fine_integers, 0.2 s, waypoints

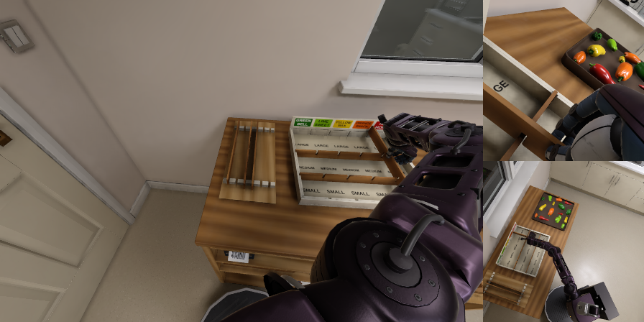R 186 -773 70, 13 -10 -99, -58 -82 1, 1, tips 14 34 104, 18 47 104, 3 47 105, -10 49 102, -23 54 92. Base. Head -34 49. Camera 114 -49 581, 54 -37 -75, -56 -83 0
18552,-77337,7037,29281,-9308,2400,104,1407,3361,10436,1804,4734,10439,344,4716,10481,-985,4873,10176,-2340,5359,9202,0,0,0,-6003,8512

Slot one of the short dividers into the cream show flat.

18570,-77370,6416,29271,-9302,2464,0,1550,4847,9859,1717,3766,10040,378,4110,10179,-982,4856,10169,-2334,5355,9203,3,-1,1,-6000,8512
